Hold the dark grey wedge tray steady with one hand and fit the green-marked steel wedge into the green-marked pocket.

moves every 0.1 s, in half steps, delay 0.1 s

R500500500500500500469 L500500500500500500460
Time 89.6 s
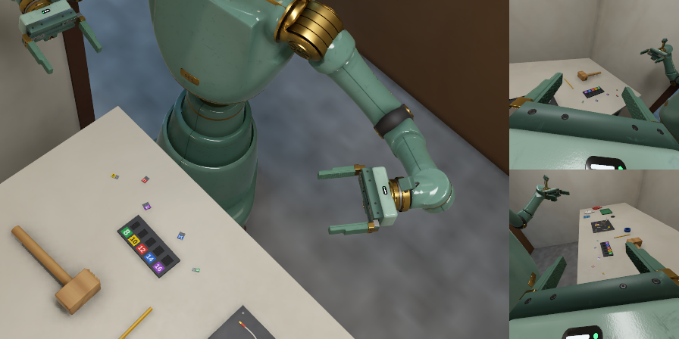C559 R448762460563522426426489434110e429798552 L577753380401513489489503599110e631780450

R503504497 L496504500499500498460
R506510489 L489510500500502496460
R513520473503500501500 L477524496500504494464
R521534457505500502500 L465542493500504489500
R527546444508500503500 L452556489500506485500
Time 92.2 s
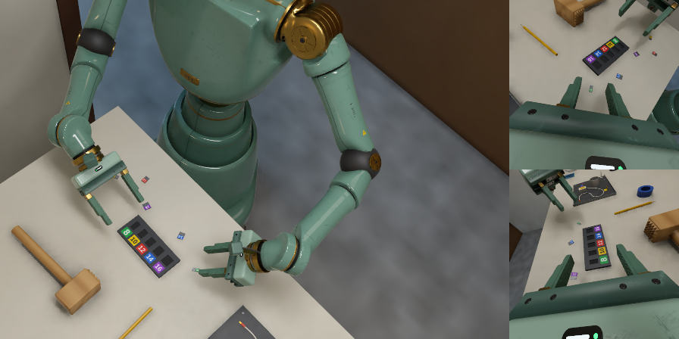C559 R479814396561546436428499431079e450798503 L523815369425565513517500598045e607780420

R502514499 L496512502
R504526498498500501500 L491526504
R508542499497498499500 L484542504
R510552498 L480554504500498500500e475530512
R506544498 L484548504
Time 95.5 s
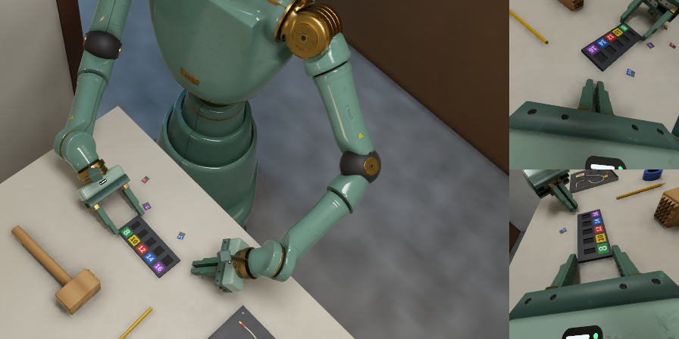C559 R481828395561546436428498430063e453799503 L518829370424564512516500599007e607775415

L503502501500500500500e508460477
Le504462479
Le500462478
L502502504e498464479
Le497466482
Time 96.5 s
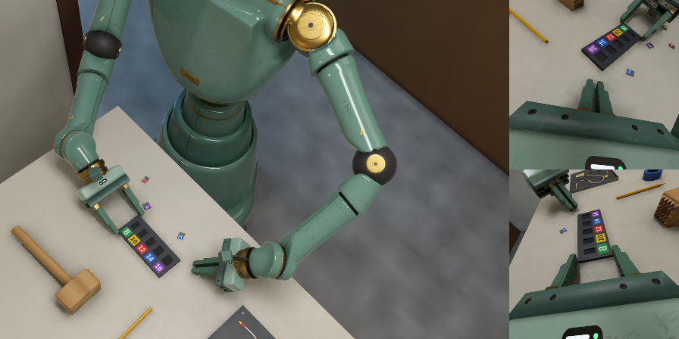C559 R481828395561546436428498430063e453798503 L518829370424564512516501599007e606755405

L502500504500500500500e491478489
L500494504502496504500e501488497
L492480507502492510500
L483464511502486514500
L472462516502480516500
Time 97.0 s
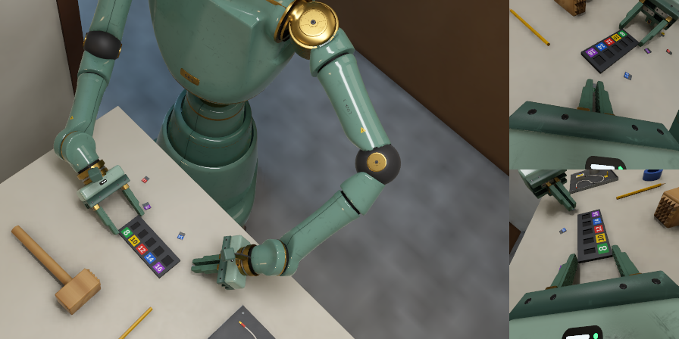C559 R481828395562546436428498430063e453798503 L517825371419559507510501600007e608752405

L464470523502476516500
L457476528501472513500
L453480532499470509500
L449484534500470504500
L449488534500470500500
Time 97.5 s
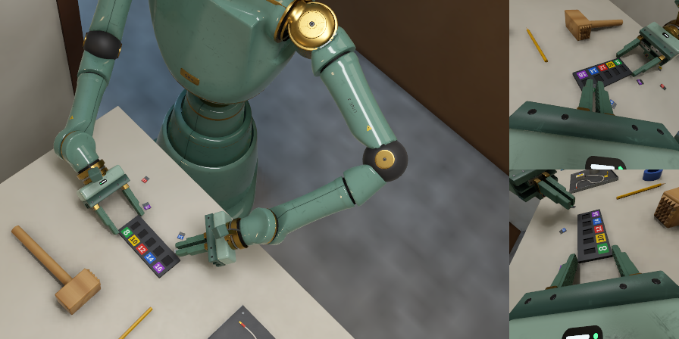C559 R481828395562546436428498430063e453798503 L505819379415551486483499599007e610752406

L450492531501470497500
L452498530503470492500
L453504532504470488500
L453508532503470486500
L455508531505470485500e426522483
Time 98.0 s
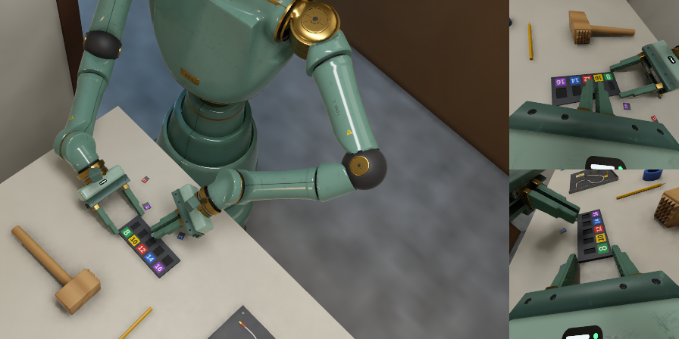C559 R481828395562546436428498430063e453798503 L491820388426558465456499590007e594751399

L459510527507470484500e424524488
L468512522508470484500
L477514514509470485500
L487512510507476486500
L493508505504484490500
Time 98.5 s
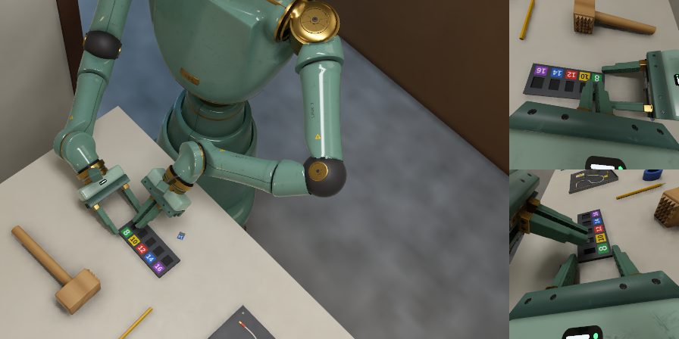C559 R481828395562546436428498430063e453798503 L483823393446570453434500575007e576756397

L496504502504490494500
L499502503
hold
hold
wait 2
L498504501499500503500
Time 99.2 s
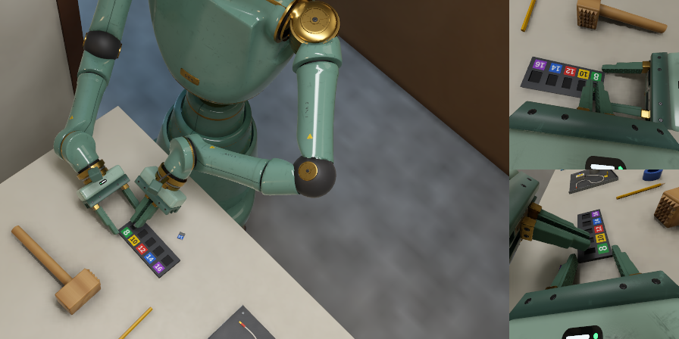C559 R481828395562546436428498430063e453798503 L482824394450572452430501572007e573757397

L494510500
L494514500499500503500
L496512502
L498508501
hold
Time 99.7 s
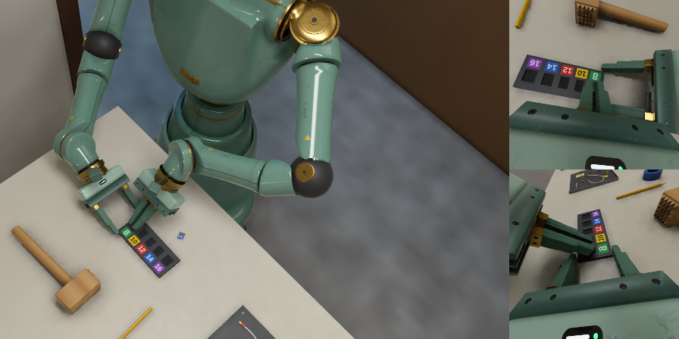C559 R481828395562546436428498430063e453798503 L481827394449571451430500572007e572759398

L501502502
L501500502500500500510
L500500500500500500507
hold
hold
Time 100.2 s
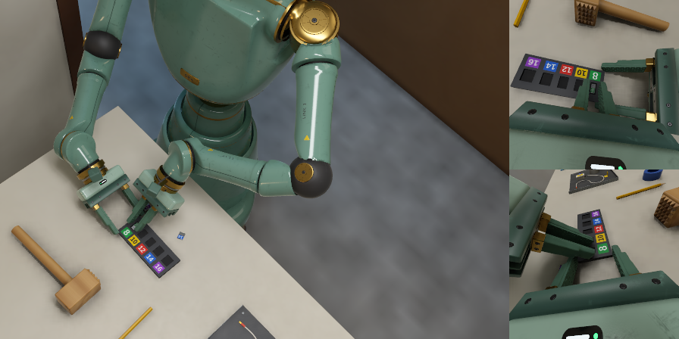C559 R481828395562546436428498430063e453798503 L481827394449571451430500572014e572759398

hold
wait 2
L503490501
R501498502500500500512 L504478500
L516462496
L529446497498500501516
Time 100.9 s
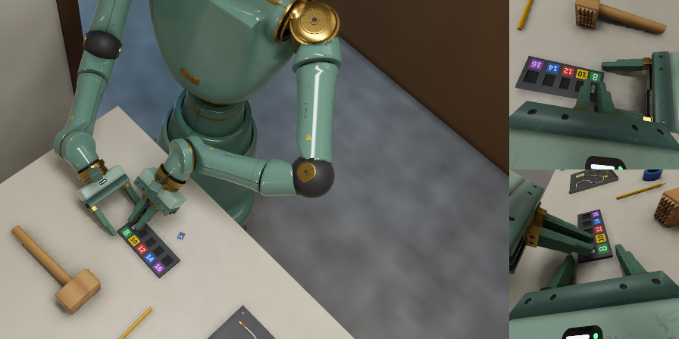C559 R481828395562546436428498430075e453798503 L483823393449571451430500572014e574757397

R497494503 L548434500
R492486507e499506507 L561428501500500500500
R488470518 L565428501
R482456529 L563432500
R473446539 L546450503
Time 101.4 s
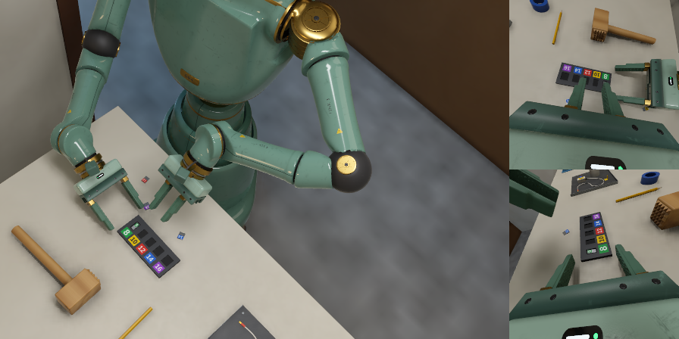C559 R478822399561546436428498430075e451800507 L498804393449570451431500572030e593746397

R469440547 L529470503e531474507
R470440549 L513484501
R473444545 L504494498
R479458534
R487472521e488502513
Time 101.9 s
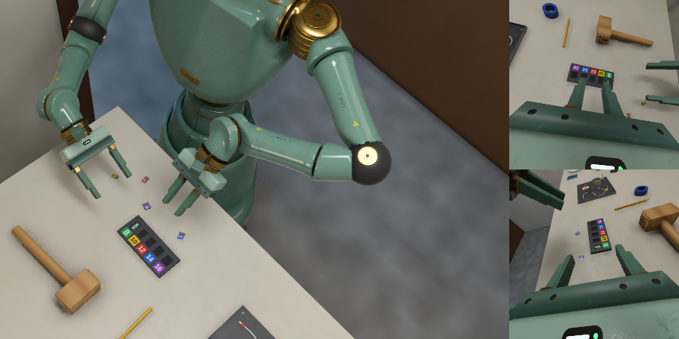C559 R470807411561546436428498431075e441800517 L502800393449570451431500572030e597742398

R495486509
R499494503
hold
hold
R501500502
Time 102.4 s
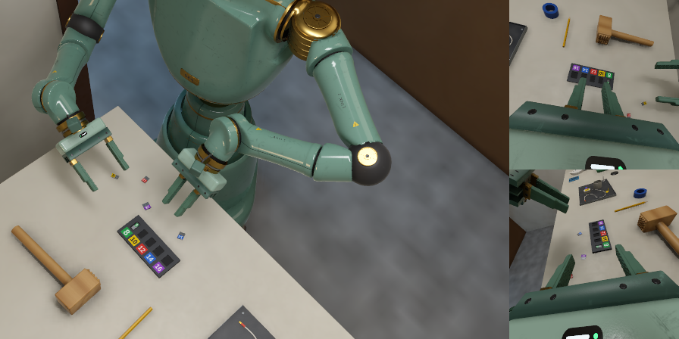C559 R470805412562546436428498430075e441801517 L502800393449570451430500572030e597742398

hold
hold
hold
hold
hold
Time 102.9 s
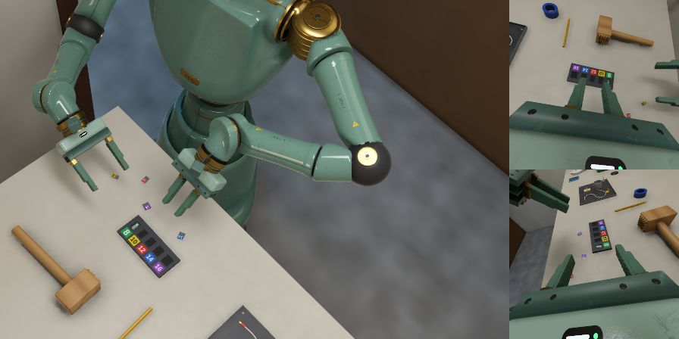C559 R470805412562546436428498430075e441801517 L502800393449570451430500572030e597742398

hold
hold
hold
hold
hold
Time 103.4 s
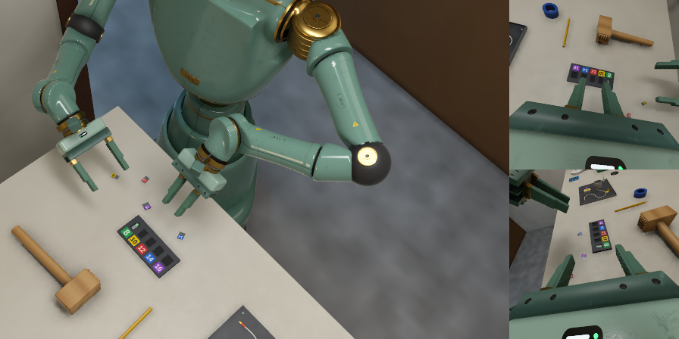C559 R470805412562546436428498430075e441801517 L502800393449570451430500572030e597742398

done
